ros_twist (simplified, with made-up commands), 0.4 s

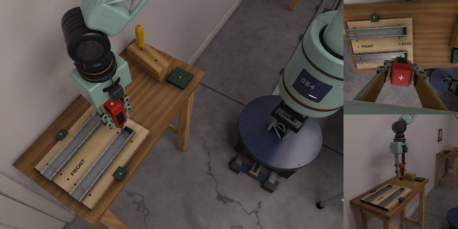R 798 -362 172, -1 0 -100, -100 -1 1, 41. Base. Camera 973 46 907, -35 -35 -87, -70 71 0

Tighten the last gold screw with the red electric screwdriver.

twist: {linear: {x: -0.001, y: 0.001, z: -0.005}, angular: {x: 0.00, y: 0.00, z: 0.00}}
gripper: {position: 0.031}
cmd_vel: {linear: {x: 0.000, y: 0.000}, angular: {z: 0.000}}
